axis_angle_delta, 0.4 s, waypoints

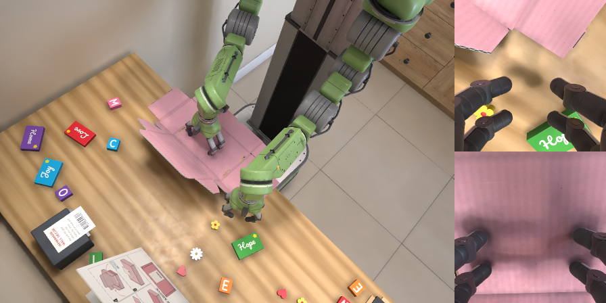R 439 -16 17, 0 0 -100, -1 100 0, 80, tips 19 -48 146, 18 48 147, -18 48 146, -18 -49 147. L 540 251 61, -1 0 -100, -55 84 1, 35, tips 18 26 147, 18 -25 147, -18 -26 146, -18 26 146. Base. Camera 909 369 1140, -39 -24 -89, -71 70 13

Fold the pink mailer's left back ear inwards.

right position: -0.2 0.0 -2.2; rotation: 0.07 -0.34 -0.94 0.8; gripper: 8.0; thumb: 0.0 0.0 0.1; index: 0.0 0.0 0.0; middle: 0.0 0.0 0.1; ring: 0.0 0.0 0.0
left position: -0.2 -1.1 -3.1; rotation: 0.12 -0.41 -0.90 1.4; gripper: 3.6; thumb: 0.0 0.0 0.0; index: 0.0 0.0 0.0; middle: 0.0 0.0 0.0; ring: 0.0 0.0 0.0
base: 0.0 0.0 0.0
